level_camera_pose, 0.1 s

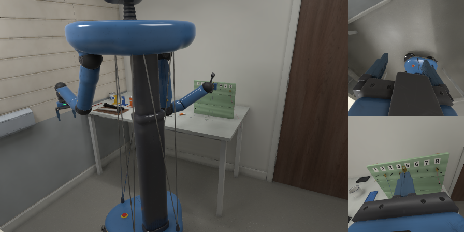R 297 410 1733, 34 15 93, 94 3 -35, 2. L -800 582 1544, 0 100 0, 85 0 52, 94. Base. Camera 716, -1 36 93, 100 2 0
R574602683534515593594503465002 L300646636500600500585500552094 B500500500

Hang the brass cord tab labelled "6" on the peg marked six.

R582614685542521588590501456000
